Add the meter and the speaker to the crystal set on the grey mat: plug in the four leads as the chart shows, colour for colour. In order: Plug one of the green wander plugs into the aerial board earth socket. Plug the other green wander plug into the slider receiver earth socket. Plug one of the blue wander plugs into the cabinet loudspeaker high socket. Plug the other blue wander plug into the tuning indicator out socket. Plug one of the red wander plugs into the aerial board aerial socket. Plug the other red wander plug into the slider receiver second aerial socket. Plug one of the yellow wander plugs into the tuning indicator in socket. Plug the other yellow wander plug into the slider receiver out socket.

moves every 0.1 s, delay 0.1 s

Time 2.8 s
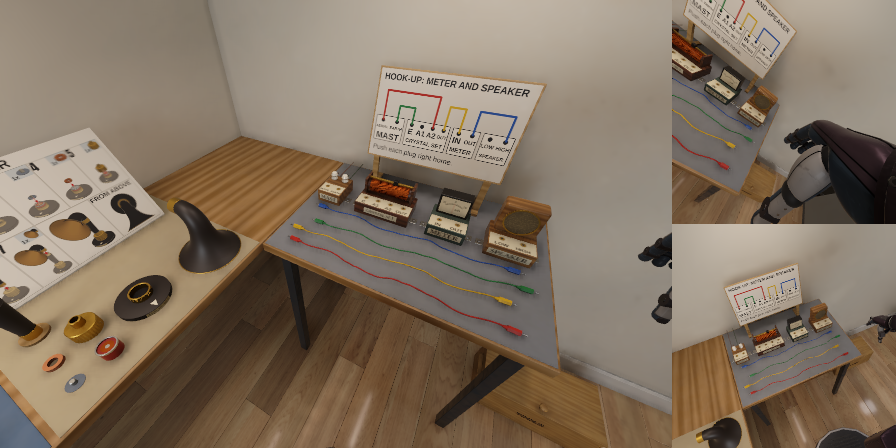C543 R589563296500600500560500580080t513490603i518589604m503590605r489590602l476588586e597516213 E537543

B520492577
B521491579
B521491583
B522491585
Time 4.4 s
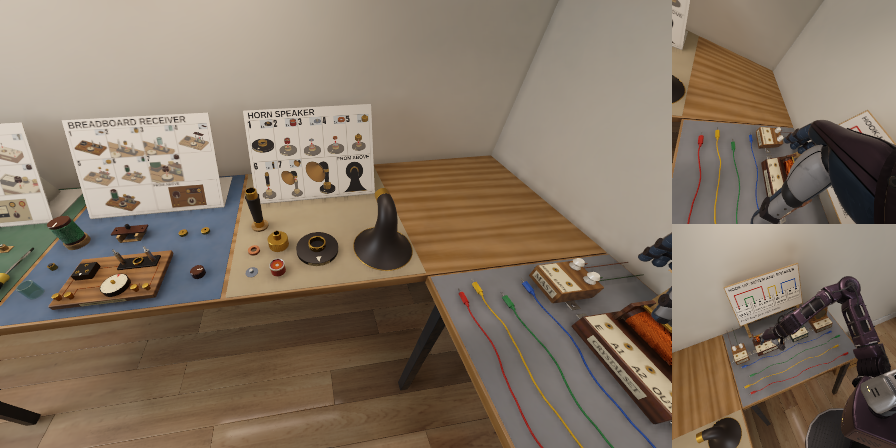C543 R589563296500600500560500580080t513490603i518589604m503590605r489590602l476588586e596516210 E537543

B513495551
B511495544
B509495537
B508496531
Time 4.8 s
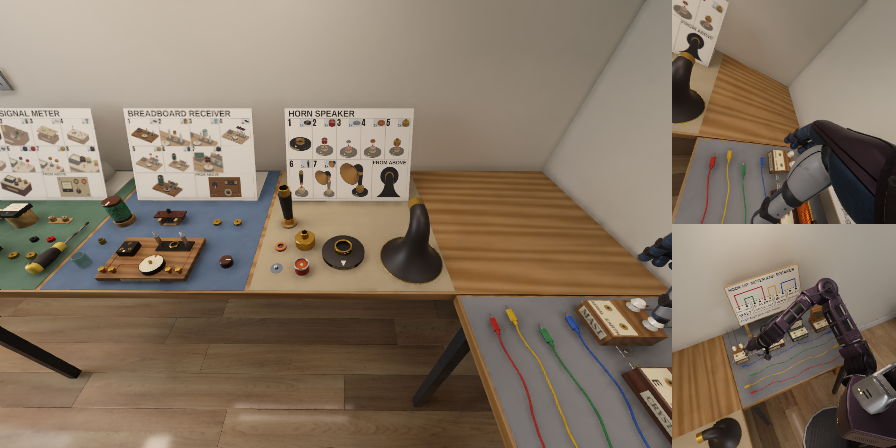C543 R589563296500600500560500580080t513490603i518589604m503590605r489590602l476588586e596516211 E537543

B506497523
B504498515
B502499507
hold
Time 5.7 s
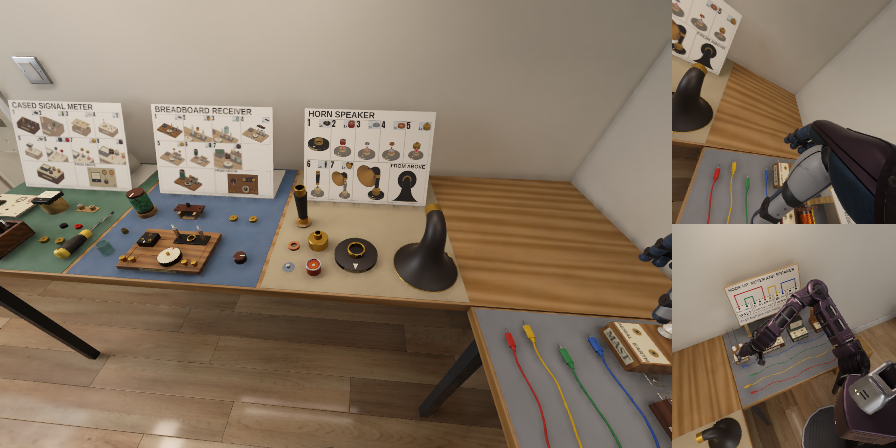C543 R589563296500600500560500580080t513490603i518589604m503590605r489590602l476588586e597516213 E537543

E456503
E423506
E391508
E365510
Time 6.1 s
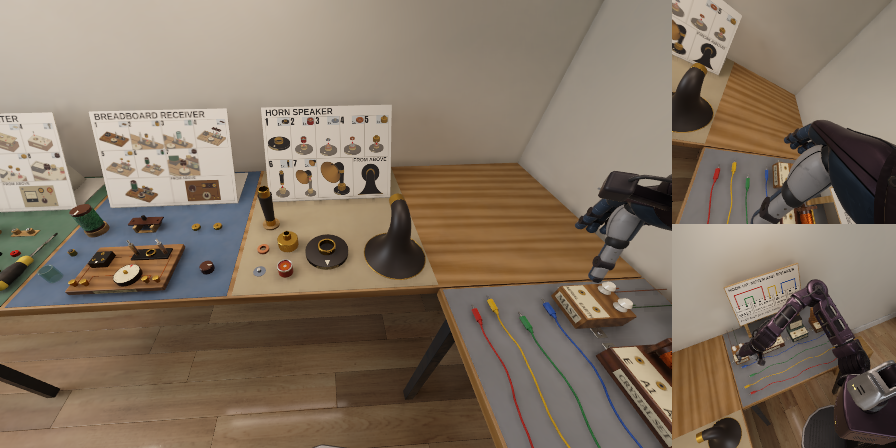C544 R574563314500600500543500590080t513490603i518589604m503590605r489590602l476588586e599515233 E525543

E348511
E340512
E340512
E352511
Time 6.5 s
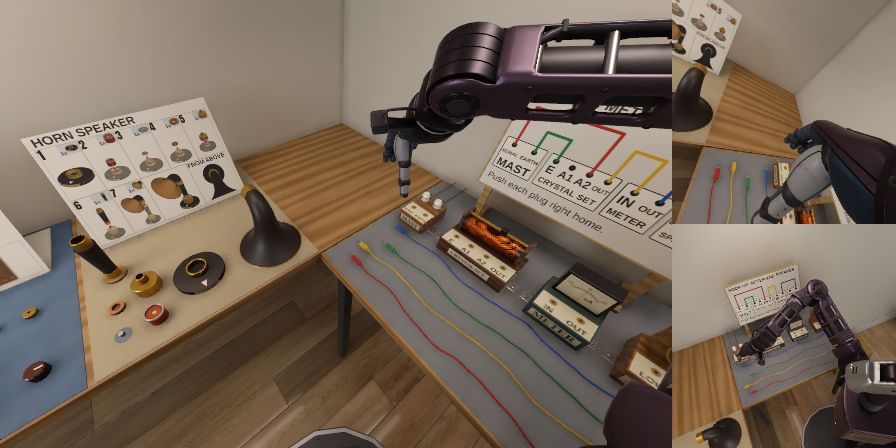C547 R500562346500600500473500596080t513490603i518589604m503590605r489590602l476588586e571514302 E484546

E372509
E401507
E435505
hold
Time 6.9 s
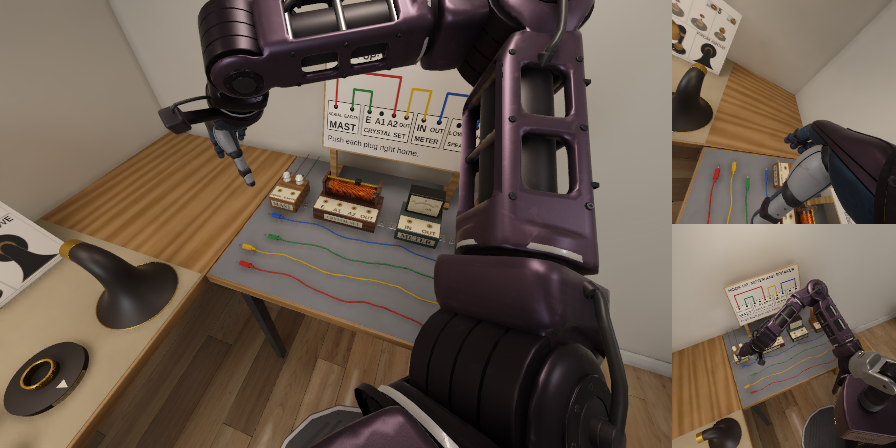C549 R450561338500600500434500575080t513490603i518589604m503590605r489590602l476588586e533514329 E459548

hold
hold
hold
hold
hold
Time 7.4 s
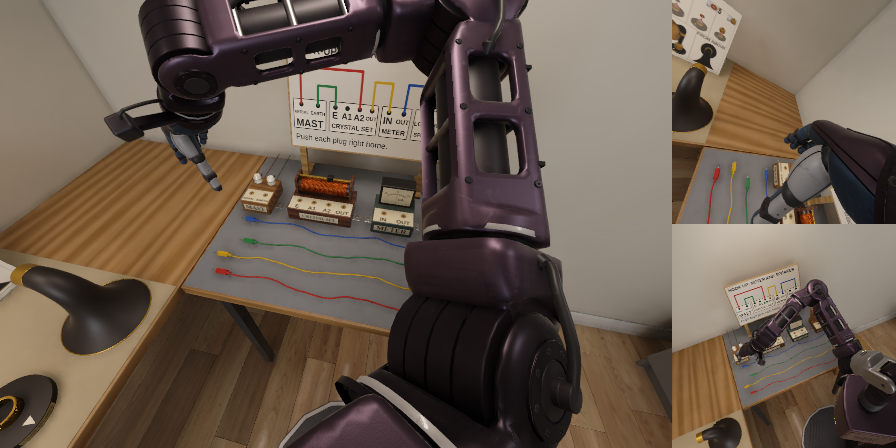C549 R441561334500600500428500570080t513490603i518589604m503590605r489590602l476588586e525514331 E454549

hold
Rm500498500
Ri498500500m500484499r500491501l500498501
Ri496500500m500463488r500464495l502480506
Ri496500500m501454468r502447473l505455497
Ri497500500m502466463r502458456l506449473
Rl503469461
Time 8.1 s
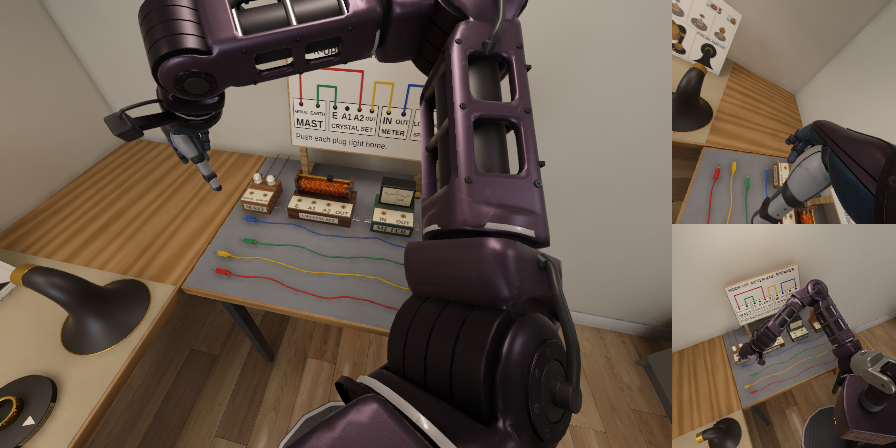C549 R442561334500600500428500570068t513490603i514589604m504551592r489552595l478564591e525514331 E454549

Rl502491469
Rm500499495l500500489
Rt500501500i500499500m500500496r500500496l501500496
R500509501499504501500t500508501i500491500l500500498
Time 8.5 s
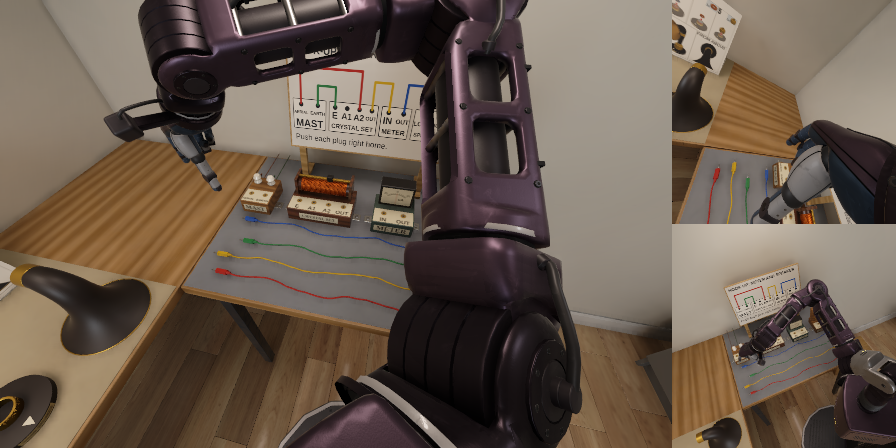C549 R442561334500600500428500570060t513489603i513589604m505536565r491533559l482533552e525514331 E454549

R500523504498510502500t500512496i500486493
R501538509497516503500t500514490i500485487
R501547513496521504500t500512487i500489488
R501552515496523505500t500511490i500490494e489521510
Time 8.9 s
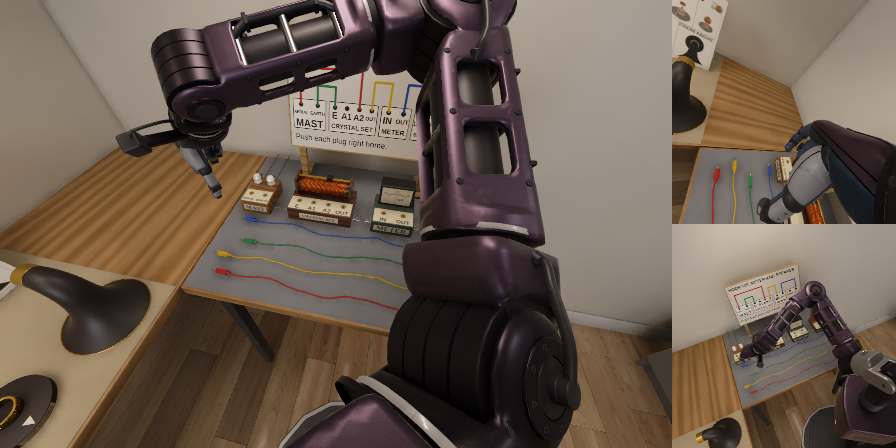C549 R442572337497600497440501580036t513505598i513571595m505537563r491533556l482533550e523519334 E454549

R501554517496524506500t501511495i501490498e488524510
R501554518497524506500t501510498i501495500e487527510
R502554519497524506500t501504500i501495500e486528509
R502555519498524506500t500501500e485529508
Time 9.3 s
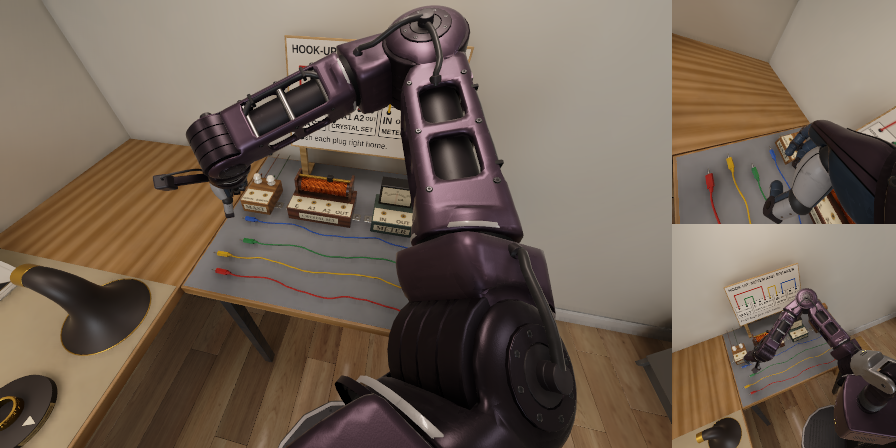C549 R442594344487599493470502595019t514517591i514561591m505537563r491533556l482533550e517529338 E454549

R501554517498524506500i500497500e482530506
R501553515499523506500t500502500
R501549513499522505500t500500499i500499500
R501539509499518504500t500504499i501495499m500500499r500501498l500500499
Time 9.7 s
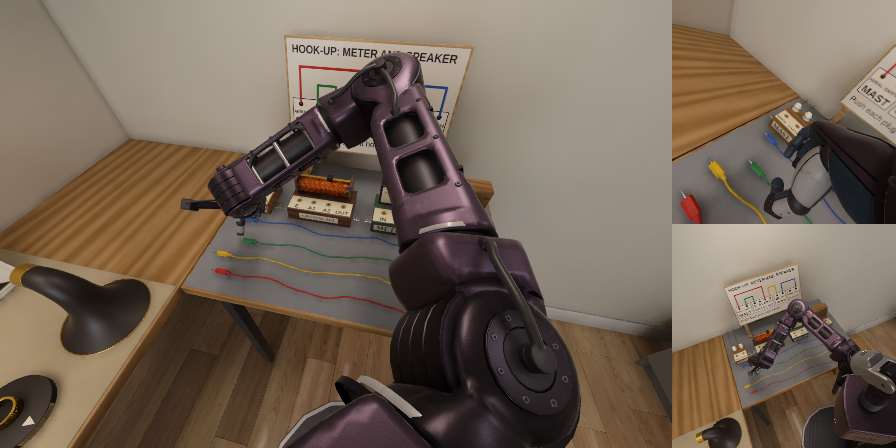C549 R442613351479598496498504600017t514518591i514558592m505537563r491533556l482533550e512538340 E454549

R501527505500513503500t500502500i500499500m501500500r500500499
R501514502501507502500t500504500i500497499m500500499r500500499
Rt500501500i499502500m500500501r500500501l501500500
hold
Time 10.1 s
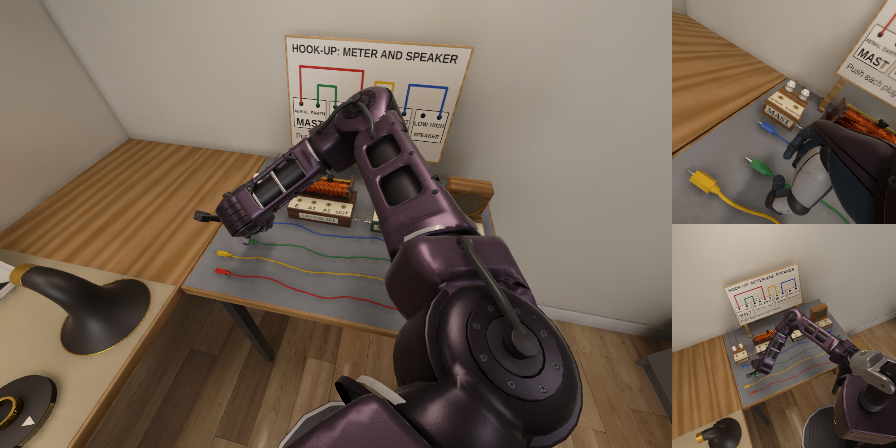C549 R443625354474597499517505598012t514521590i514556591m506537562r491534555l482533550e507547340 E454549

R499499499
hold
R499501499
R495506502
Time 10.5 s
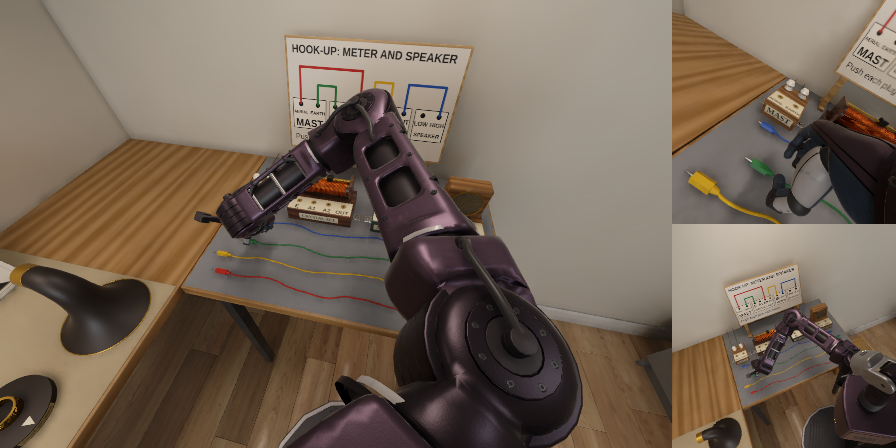C549 R442625354474597500517505598013t514521590i514557591m505536563r491534556l482533550e507548340 E454549

R491513506e488505498
R489518507e487510498
R491520505
R495518503e498520499
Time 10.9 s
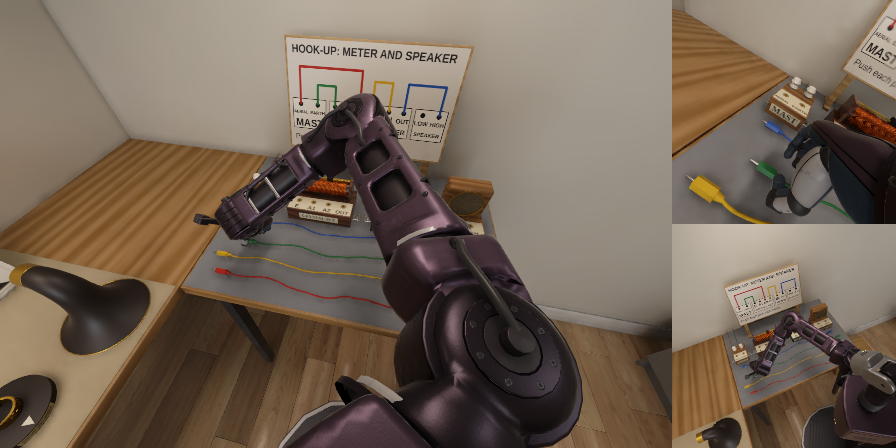C549 R440630356474597500517505598013t514521590i514557591m505536563r491534556l482533550e503550340 E454549

R498516501e500519499
R500513500e500514499
R500510498e499507499
R500506498
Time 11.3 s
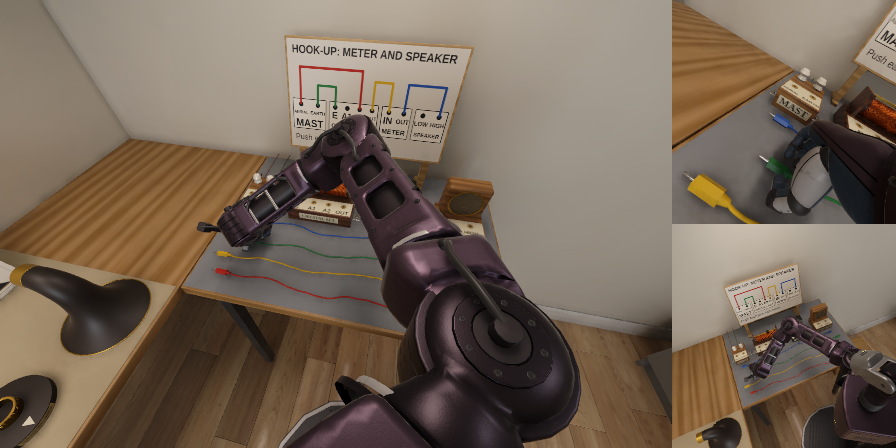C549 R438637357474597500517505598013t514521590i514557591m505536563r491534556l482533550e502557339 E454549

R500503499
Ri500501501
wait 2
Rt501504501i500497502
hold
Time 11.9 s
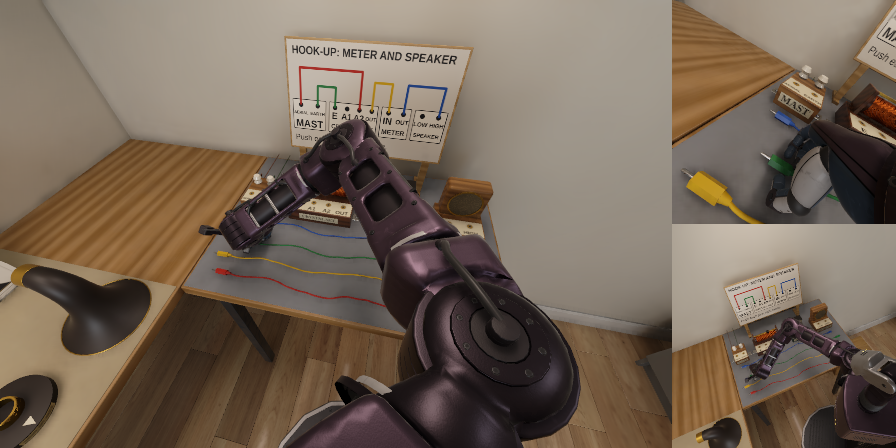C549 R438639357474596500517504598013t514521590i515557590m505536563r491534556l482533550e501558339 E454549

Rt500504500i500496501
Rt500503500i500496501
Ri501496501
Rt500502500i500496501
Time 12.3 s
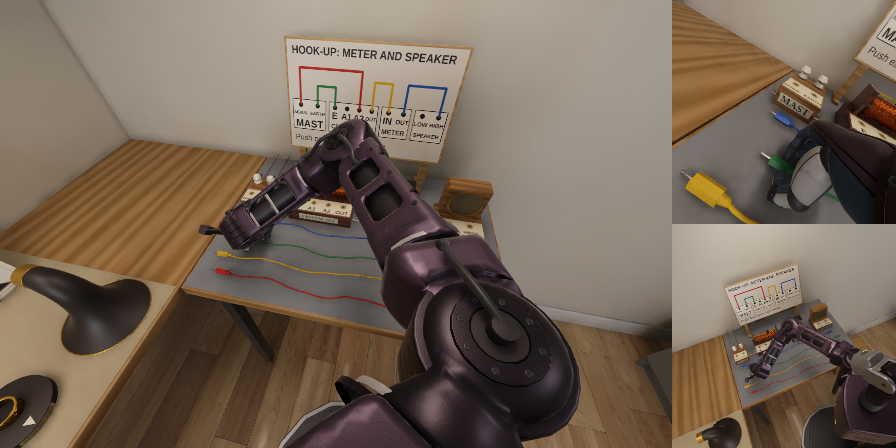C549 R438638358474596500517504598007t515526591i515554591m505536563r491534556l482533550e501558339 E454549

Rt500497500i501496501
Rt500498500i500499500
Rt501504498i501496498m500500498r500500499l500500499
Rt501510495i501492495m500500497r500500497l500500498
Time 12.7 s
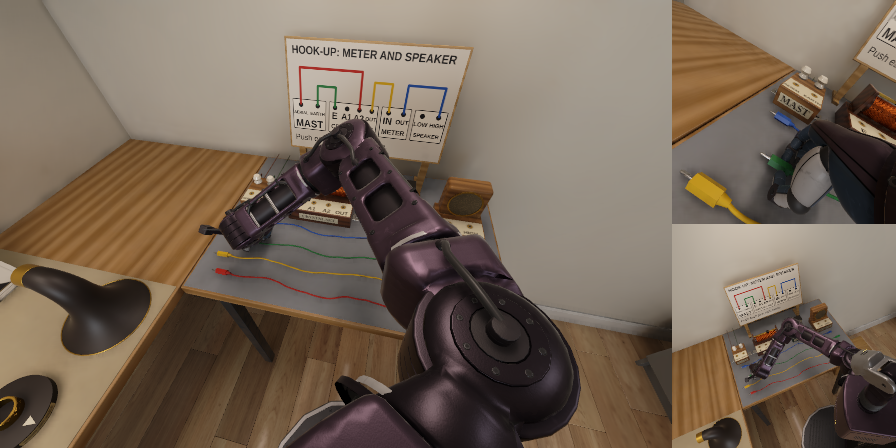C549 R438638358474596500517504598006t515525591i516550591m505536563r491534556l482533550e501558339 E454549

R500501498t501513494i502489494
R500497499t501511495m500500497r500500498l501500498
R501492499t501512495i501490496m500500497r500500498l501501498
R500487499t501507497i499494498r500500498
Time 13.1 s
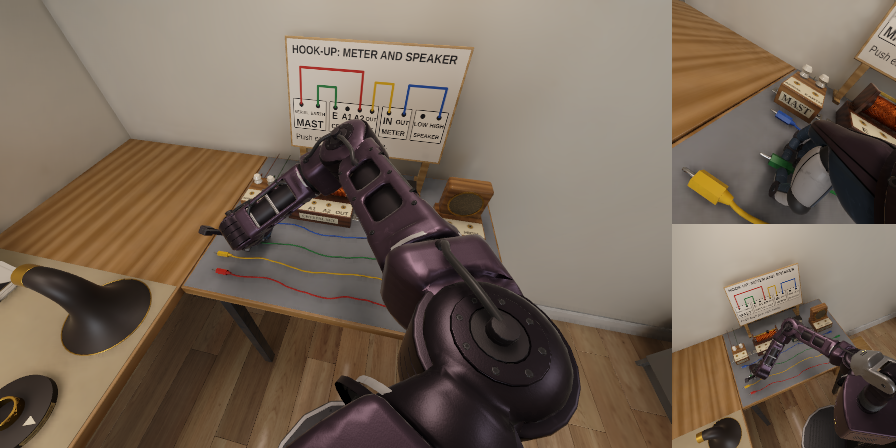C549 R438638357474597500517505598001t514528589i518548589m505537559r492534553l482533547e502558339 E454549

R500484499t501504499i499497500m500500497r500500498l500500498
R500485499r500500498l500500498
R500488498m500500497r500500498
R500492499t501507497i501494497r500501498l500501498
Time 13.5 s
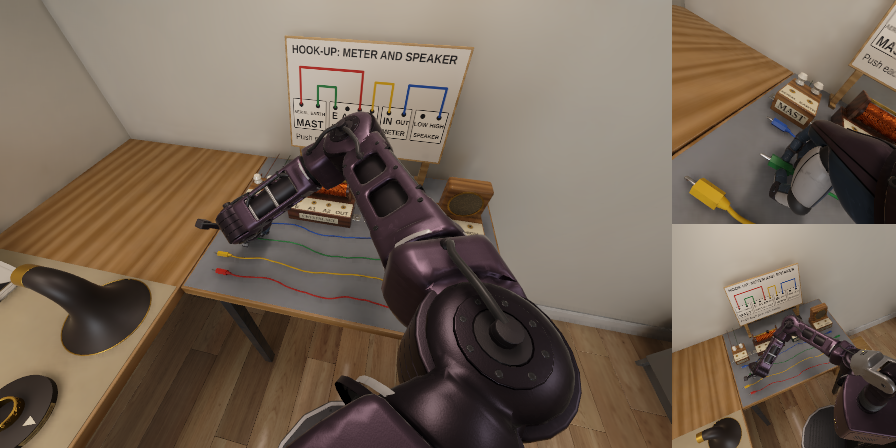C549 R438633357474597500517505598002t514527590i516548591m505537556r492534550l482533545e503555339 E454549

hold
R500499499m500501498r500501498
hold
hold
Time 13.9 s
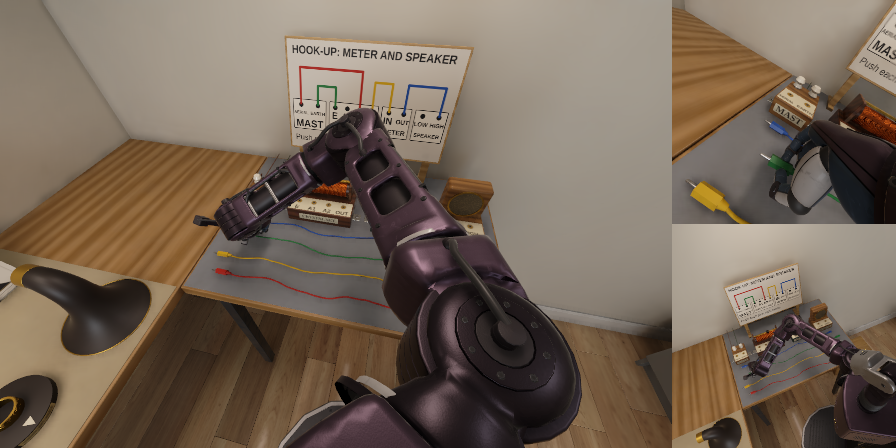C549 R438632357474597500517505598002t514528590i516548591m505537553r492535548l482534543e504554340 E454549

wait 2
R500499498
hold
R499499498
hold
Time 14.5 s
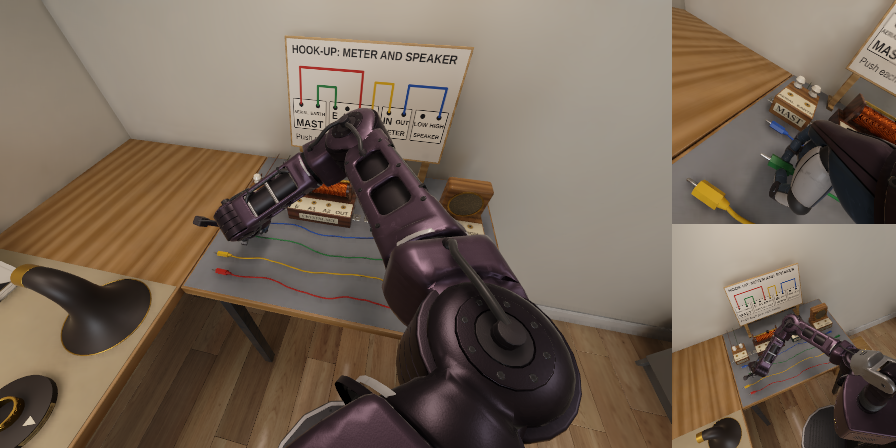C549 R438632357474597500517505598002t514528590i516548591m505538552r492535548l482534543e504554340 E454549

hold
hold
R500491501500494496500
R500482503499489491500
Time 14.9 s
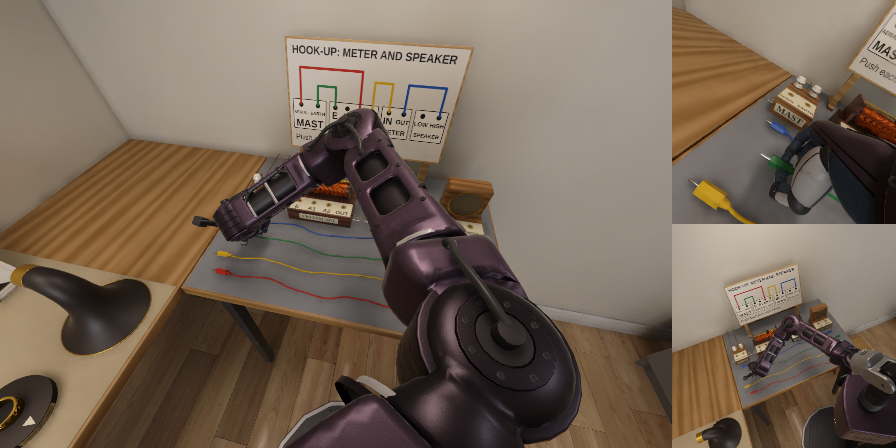C549 R438632357474597500517505598002t514528590i516548591m505538552r492535548l482534543e504554340 E454549

R499476506500485486500e498477499
R499474507500482484500e494475498
R499474508501481483500
R499476508502481483500
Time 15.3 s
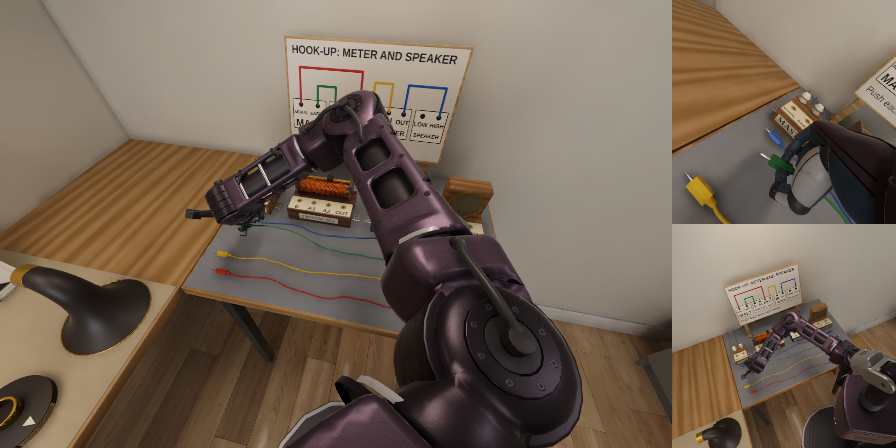C549 R438624359491599496499504600002t514528590i516548591m505538552r492535548l482534543e503547339 E454549

R499478509504481482500
R499480509505481482500
R500481509506481483500
R500483510507481484500
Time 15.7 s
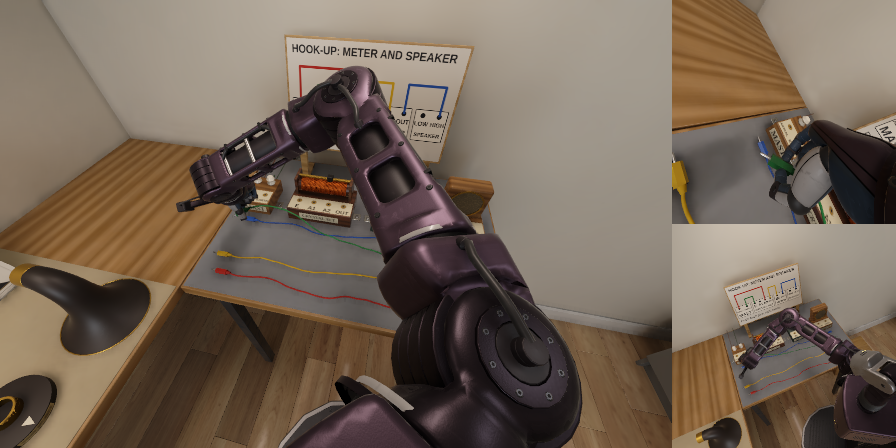C549 R439614363515599501473503596002t514528590i516548591m505538552r492535548l482534543e500539338 E454549

R500484510508481484500e494488496
R501486510510481484500t502508497i501494498r500501499l500501499e493486495
R501486510511481485500t502507497i501495498
R501488510511481486500e500496499
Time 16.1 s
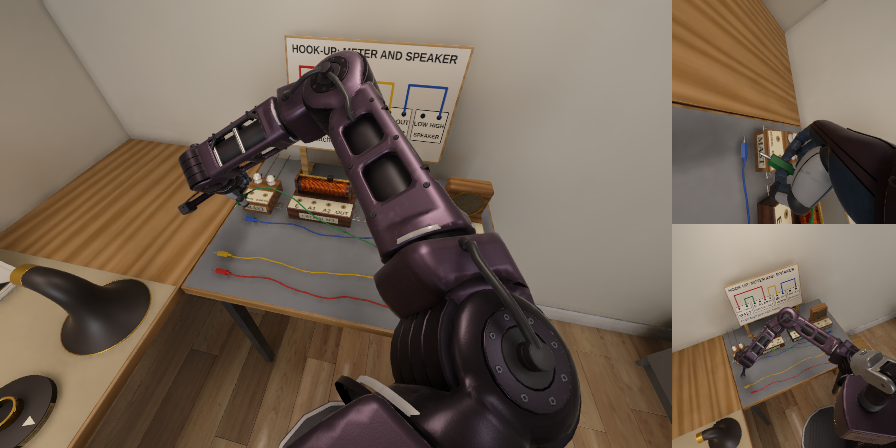C549 R440608368534592518450502586002t514528590i516548591m505538552r492535547l482535543e497535336 E454549

R501489510512482487500e504503502
R502490510513482487500e504500501
R502491509514481488500e505498501
R502492508515481489500e510505504
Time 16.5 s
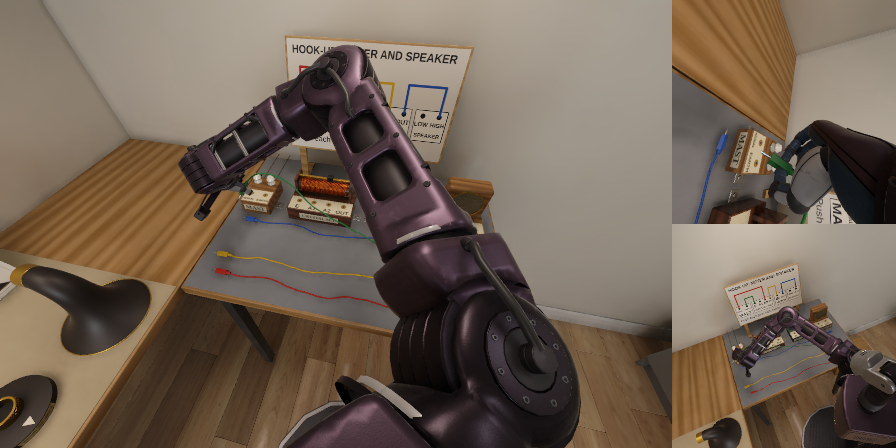C549 R441604374543580542429501571002t515528590i516548591m505538552r492536547l482535542e497534336 E454549

R502494508515481490500e515513507
R503496508516482490500e515512506
R503497508516482491500t500508496i501493497e517513506
R503498507517482492500t500507497i501494498r499501500e522518507
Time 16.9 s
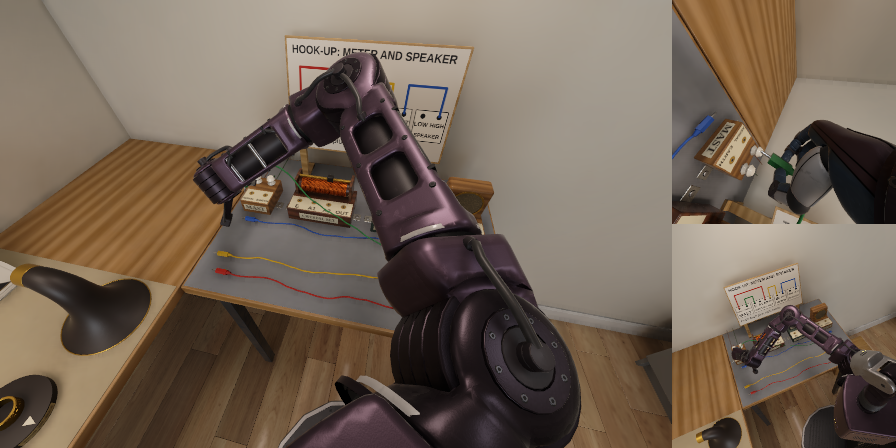C549 R441601379539562568413500550002t515528590i516548591m505538552r492536547l482535542e502537338 E454549

R504500506517482494500i501494497e524522507
R504502507518482495500t501509496i501492496e526525506
R503504509516484496500t501510495i501491495e523523504
R503505513514486497500t501512494i502490494e521521503
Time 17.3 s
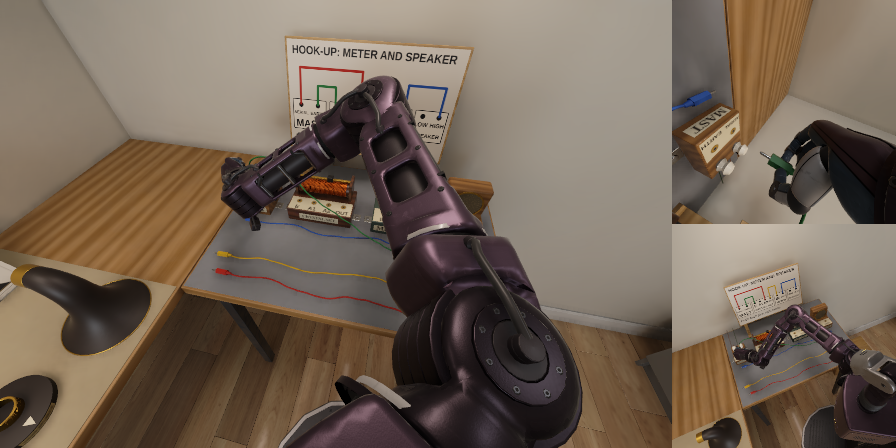C549 R442601383522537590403500524002t515528590i515548591m505538552r491536547l482535542e513548341 E454549

R504505518509491499500t501513494i502489494
R504504523505495499500t502514493i503488493
R503503520502498500500t502512494i502490494
R502502513t502507497i500494497e505511500
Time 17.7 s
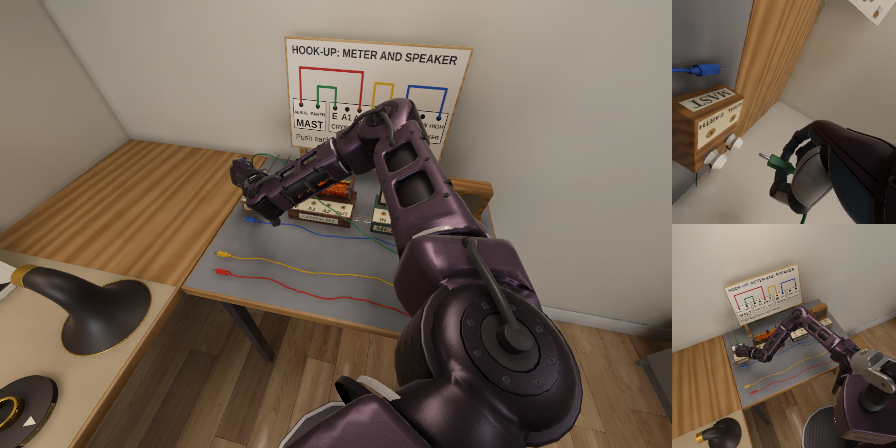C549 R443602390513527595401500513001t514528590i517547591m505538552r491536547l482535542e516552341 E454549

R501500506t501506497i501495498
hold
hold
hold
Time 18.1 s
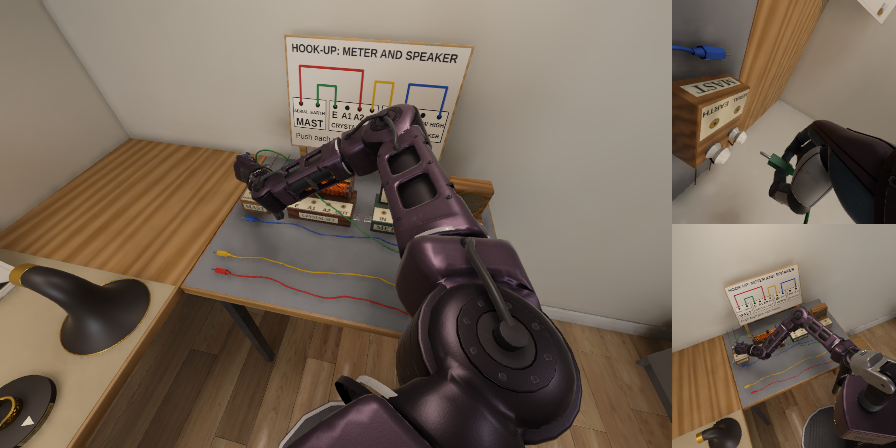C549 R443602394512526596401500512002t515528591i515548591m505538552r491536547l482535542e518553341 E454549

hold
R500507498
R500515498
R500521498
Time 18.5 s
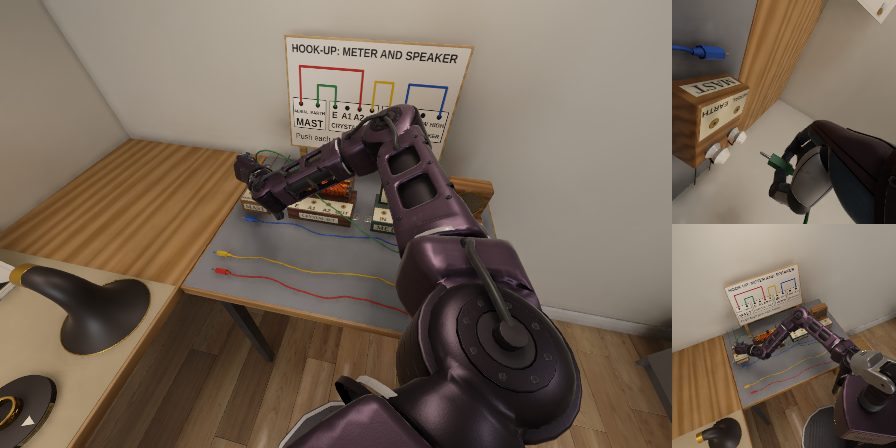C549 R444603394512526596401500513002t515528590i515548591m505538552r491536547l482535542e518554341 E454549

R499522498
R500522498501500501500
R500519498
R500516498
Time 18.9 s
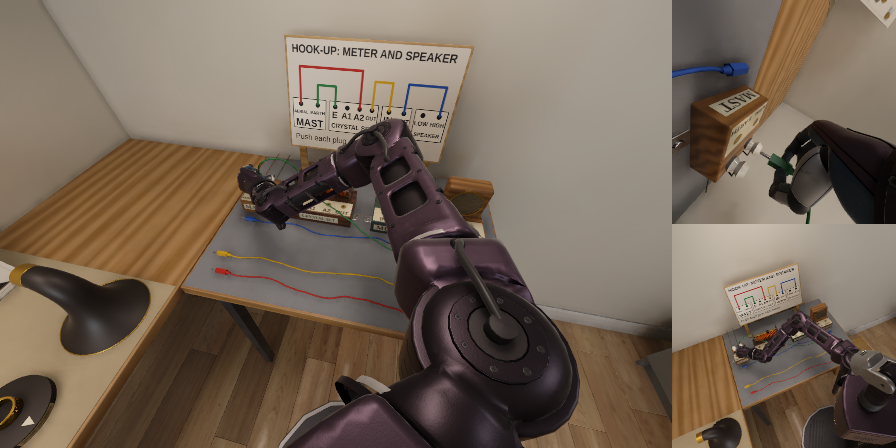C549 R443612394512526596401499513002t515528590i515548591m505538552r491536547l482535542e515560341 E454549

R500512498e493505499
R500510498e495503499
R500506499
R500505499
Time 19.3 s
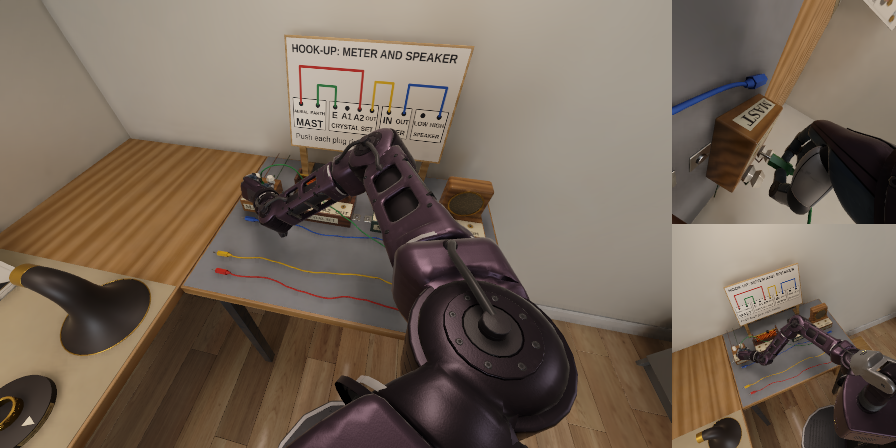C549 R444618394512526596401499513002t515528590i515548591m505538552r491536547l482535542e513563340 E454549

R500503499
hold
hold
hold
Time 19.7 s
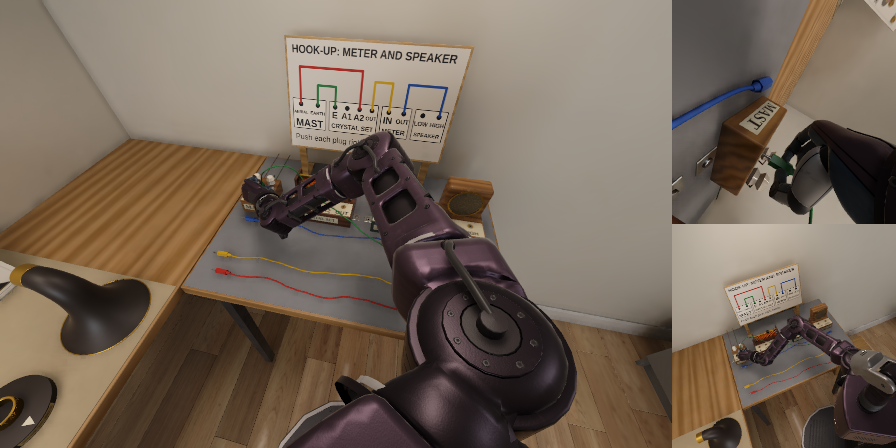C549 R443619394512526596401499513002t514528590i515548591m505538552r491536547l482535542e512564340 E454549

Rt502510496i502492496l500500501
R501500499500500501500t502511495i502491495
R502501499t502512494i502490494
R502503499500500502500t502514492i501487492
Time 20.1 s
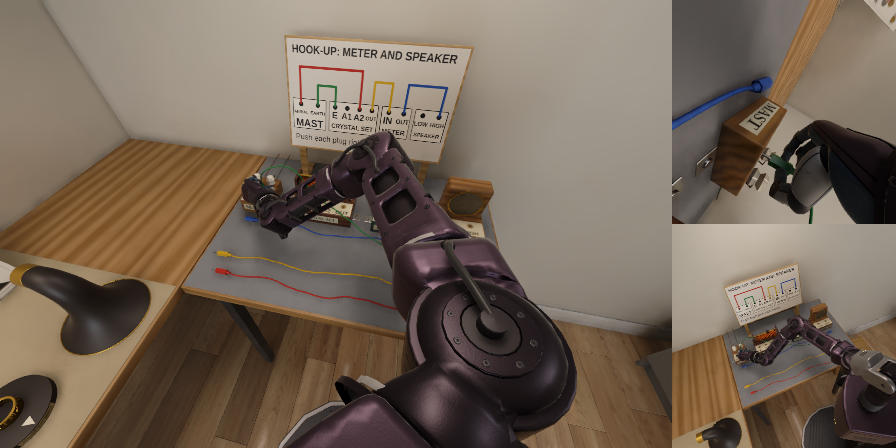C549 R444619394512526596401498513001t515529590i517548591m505538552r491536547l481535543e513564340 E454549

R501505499t502515491i501485490
R502506499501500501500t503517490i500483488
R501506499501499501500t504518489i503482487
R501506499t505520488i505481486
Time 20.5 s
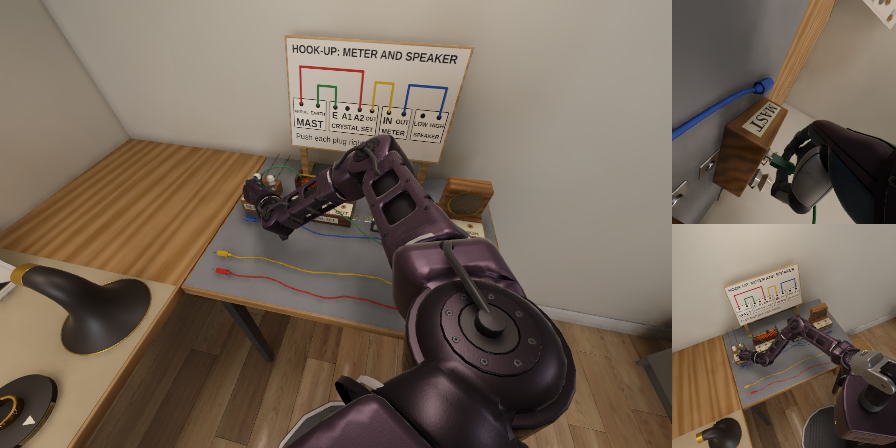C549 R444620394511526596401496513001t514530589i516548591m505538552r491536547l481535543e513565340 E454549

R500506499500500501500
R500507499500500501500
R500508499500500501500
R501508500
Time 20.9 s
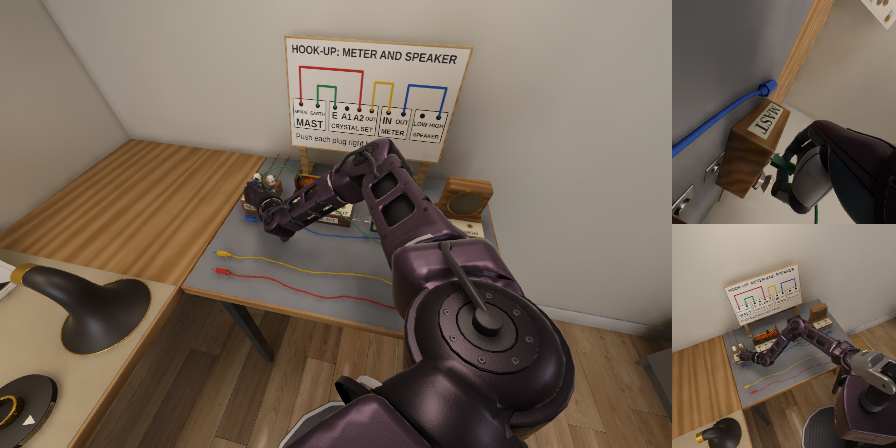C549 R444622394510525596401493512000t513530589i515548591m505538552r491536547l481535543e512567340 E454549

R501510500500500501500
R501510499
R501510499
hold
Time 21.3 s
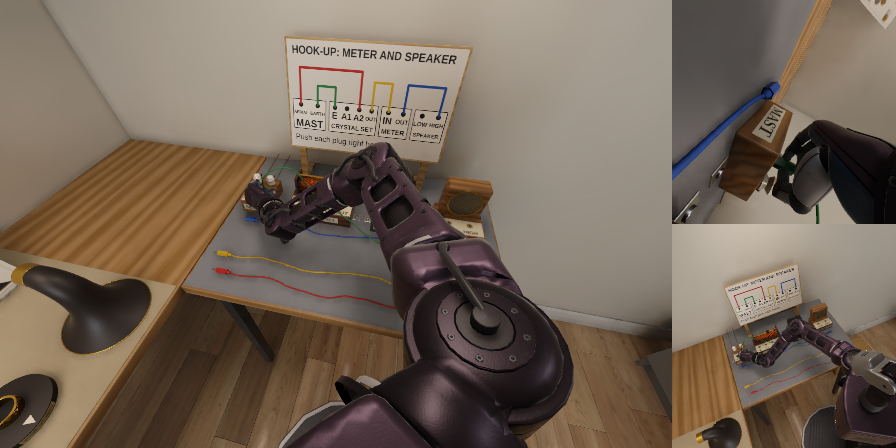C549 R444623394510525596401492512000t512530589i515548591m505538552r491536547l481535543e512568340 E454549

hold
R501504499t503510495i502489494
R501502499t501500500i500499500
R501501498t500498500i499502500
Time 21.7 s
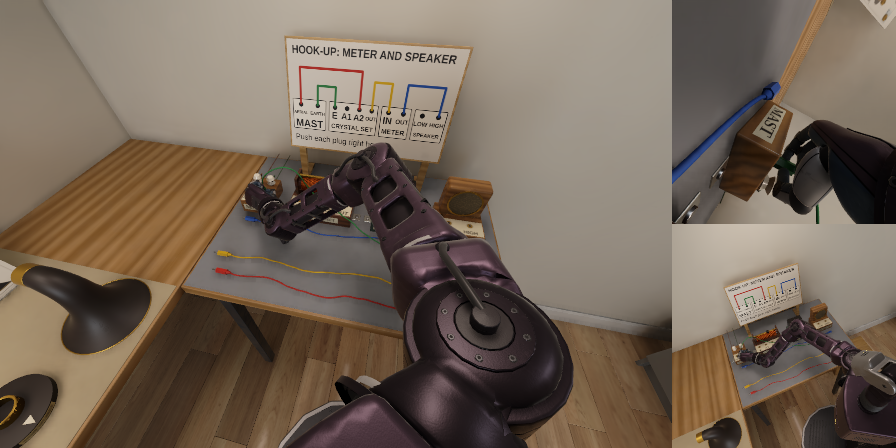C549 R444623394510525596401492512001t512530589i517549591m505538552r491536547l481535543e512568339 E454549

R501500497t500496501i499503500
R500498497500500500500t500492500i499507499m500499502r500500501l500500501
Rt501493500i499508499m500499506r500498505l501498504
Rt502496500m500498506r500499503l500499503
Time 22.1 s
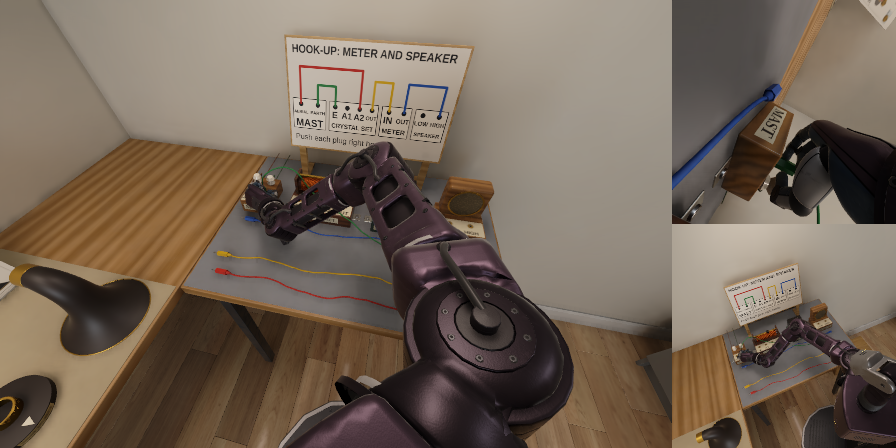C549 R444623393510526596401492512009t512524590i515555591m505537554r491536548l481535544e513568339 E454549

Ri500502501m500500505r500499505l501498504
Ri500499501m500500504r500499504l501499503
R500497496m500501503
R499494491
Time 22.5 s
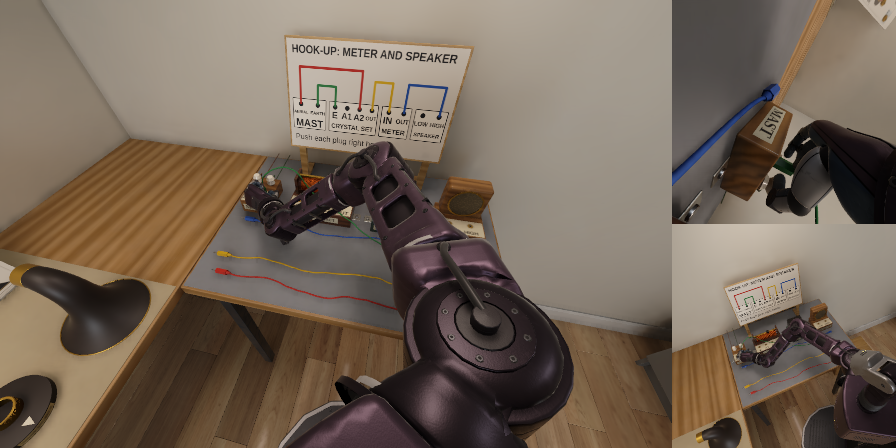C549 R444623393510526596401492512013t514522590i514558592m505536561r491534554l482533548e513568339 E454549

R498490483501500501500m500500501r500500501l500500501
R496488475l500500501
R499482471502498501500
R505473471504496502500
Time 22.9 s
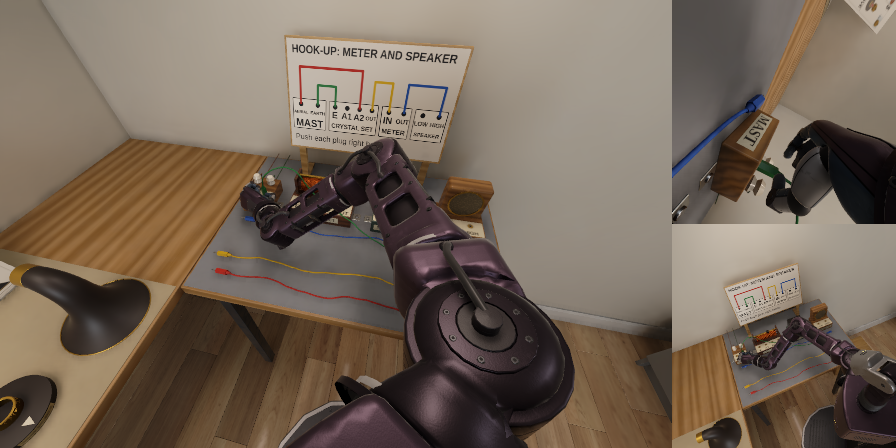C549 R443619385509525596401491512013t514522590i514558592m505536562r491534555l482533550e514566339 E454549

R515462476507492503500
R526453481509487504500
R537450484509484502500
R546453484508482500500
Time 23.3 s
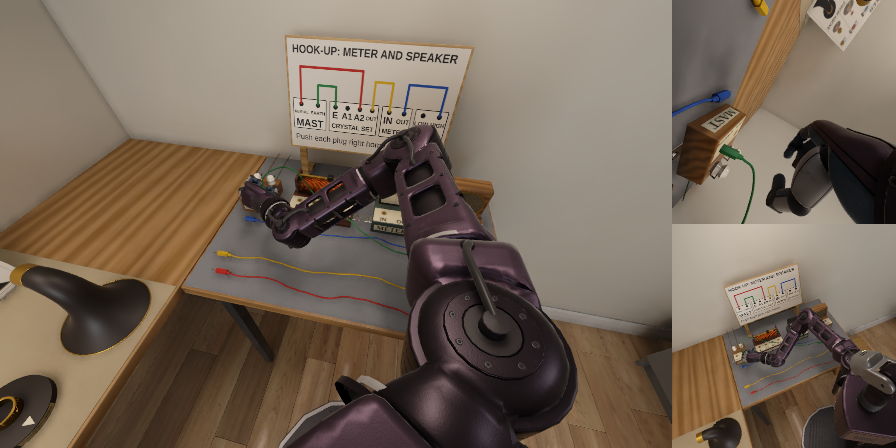C549 R452601376493515599401487495013t514522590i514558592m505536562r491534555l482533550e534558339 E454549

R553460482505481496500
R559467481502481492500
R563476480498483488500
R564484479495485484500
